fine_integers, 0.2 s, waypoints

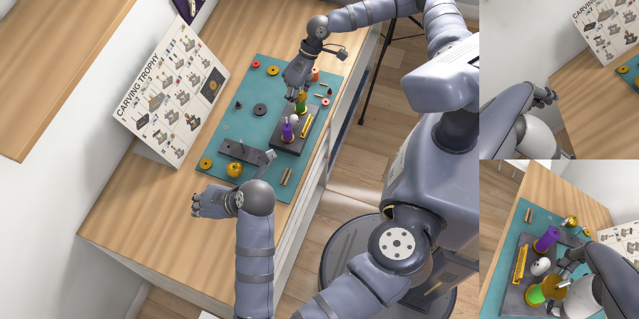R 460 -264 935, -2 1 -100, 34 94 0, 33, tips 15 22 124, 24 71 125, 6 71 125, -11 43 56, -22 42 51. L 447 240 1162, 0 0 -100, -100 0 0, 96, tips 15 12 123, 21 -106 124, 4 -106 125, -13 -107 122, -28 -104 102. Base. Camera 151 502 2114, 30 -36 -88, -90 -41 -13
46000,-26371,93484,-5390,-30749,-91,3348,1495,2236,12424,2354,7081,12524,586,7087,12497,-1051,4320,5550,-2203,4201,5095,44735,23970,116193,22217,-22208,-3,9600,1511,1199,12309,2108,-10567,12423,399,-10621,12529,-1252,-10688,12155,-2814,-10439,10221,0,0,0

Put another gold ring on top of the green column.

46010,-26372,93374,-5393,-30746,-89,1981,1495,2335,12424,2358,7081,12523,586,7090,12497,-1022,4269,5558,-2143,4141,5125,44725,23980,116195,22216,-22211,-3,9600,1511,1198,12309,2108,-10567,12423,399,-10621,12529,-1252,-10688,12155,-2814,-10439,10221,2,0,-3
